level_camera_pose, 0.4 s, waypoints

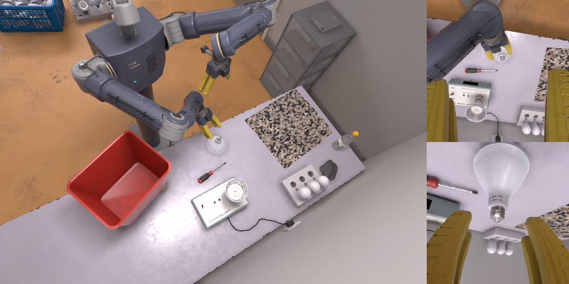R 176 1316 624, 55 76 -35, 54 0 84, 68. L 126 924 670, 0 100 0, 70 0 71, 110. Camera 1473, 12 91 39, 99 -13 0
R544829406555576465554500584068 L532731417500600500570500571110

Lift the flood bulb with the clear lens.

R555844399555576465554500584067
